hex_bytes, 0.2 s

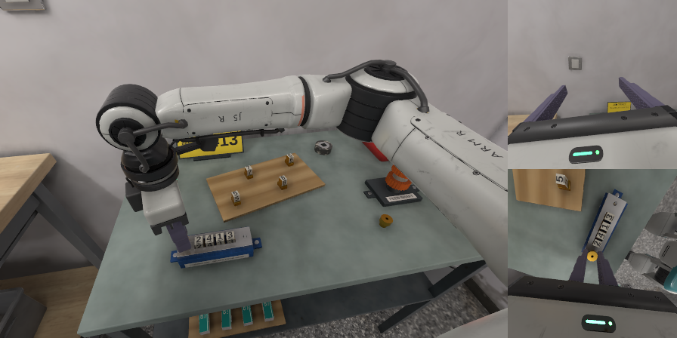R -140 383 232, 0 100 1, 42 1 -91, 23. L -386 -12 212, -2 7 100, 97 -22 3, 128. Base. Head -20 41. Camera 450, 0 66 75, 100 0 0

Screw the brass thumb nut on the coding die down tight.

800800800800800800BD6800800800800800800000800800800800800
